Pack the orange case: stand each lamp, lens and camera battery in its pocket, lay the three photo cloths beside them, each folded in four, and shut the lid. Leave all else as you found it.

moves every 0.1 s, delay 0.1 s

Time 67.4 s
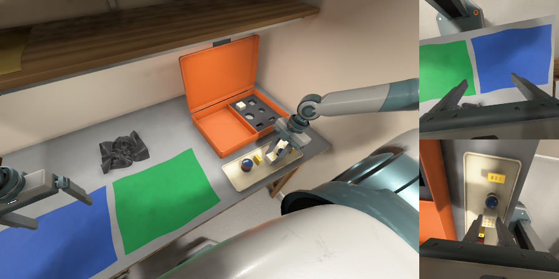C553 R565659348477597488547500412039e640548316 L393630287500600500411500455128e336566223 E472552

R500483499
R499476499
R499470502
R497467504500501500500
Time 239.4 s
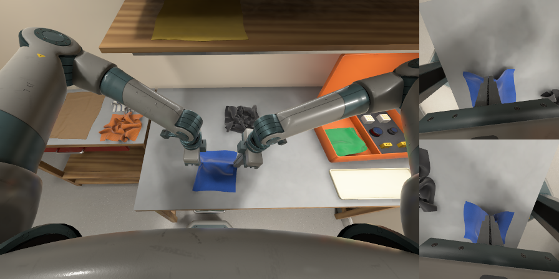C559 R525663322480598504495503400002e616563323 L486663324505600502506498600001e410557341 E500558

R501472502502500497500 L501473502502499500500
R502472503502500498500 L501473502502499501500e502477502
R502472502502499498500 L501473502502499501500
R502472503502499498500 L502472502503499501500
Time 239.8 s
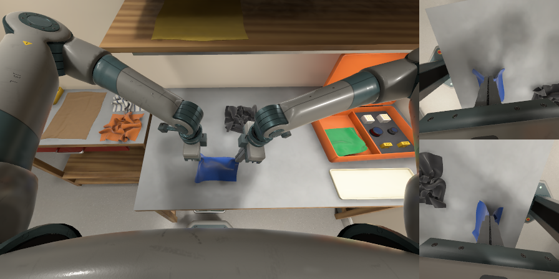C559 R526653323482598506496505400002e616556324 L486654325504600504504495600001e410550341 E500558

R502472503502499497500e498476503 L503471501
R502474503502499497500e497477503 L502473501502499500500
R501477502e497479502 L501477501502499500500e499486499
R500482501502499498500e498484502 L501483500e502488499
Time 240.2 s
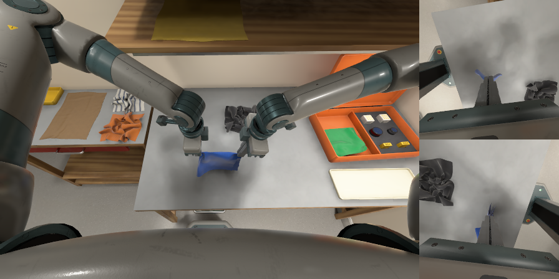C559 R527645325485599508497508400002e616549325 L487645326504600507503493600001e411543342 E500558

R500487500e499489501 L501488500
L500493500
hold
R500499499
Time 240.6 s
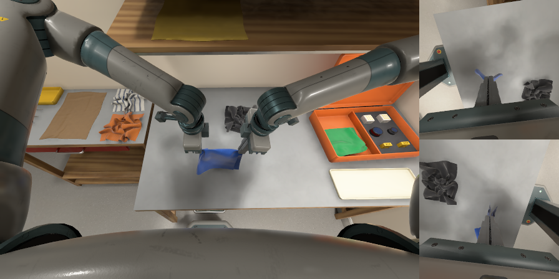C559 R527640325486599509498509400002e615544325 L488641326504600508503492600001e411539341 E500558

L499499499501500500500
hold
hold
hold
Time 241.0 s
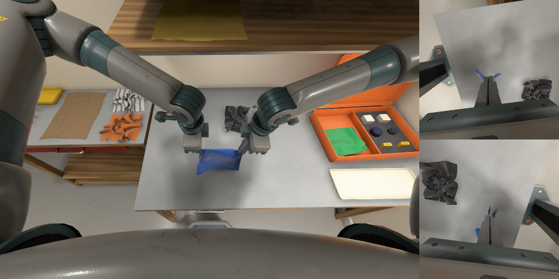C559 R527640325486599509498509400002e615544325 L488641326504600509503491600001e411538341 E500558

hold
hold
L498499499
hold
